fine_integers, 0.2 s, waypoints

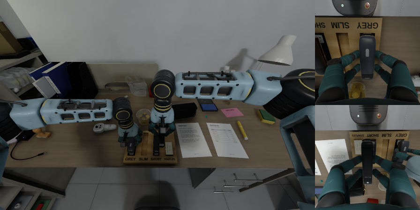R 402 -16 161, -1 0 -100, 0 100 0, 18, tips 18 -17 130, 19 17 131, -19 18 131, -19 -17 131. L 415 128 53, 0 0 -100, 0 100 0, 26, tips 19 21 130, 19 -21 131, -19 -22 131, -19 22 130. Base. Head 0 42. Camera 138 1 543, 74 0 -67, 0 -100 0
40199,-1605,16118,-11,-31364,-18,1806,1846,-1702,13033,1857,1724,13056,-1857,1786,13065,-1857,-1723,13073,41468,12774,5269,-55,-31383,55,2629,1855,2102,13030,1857,-2147,13059,-1857,-2186,13067,-1857,2179,13047,0,0,0,9,7316

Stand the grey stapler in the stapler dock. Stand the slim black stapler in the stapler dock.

40191,-1605,16163,-12,-31368,-31,339,1847,-779,12719,1857,175,12400,-1857,339,12522,-1857,-222,12519,41440,12754,4988,-61,-31394,63,1173,1855,1214,12784,1857,-763,12599,-1857,-706,12599,-1857,807,12653,-1,-14,-1,25,7322
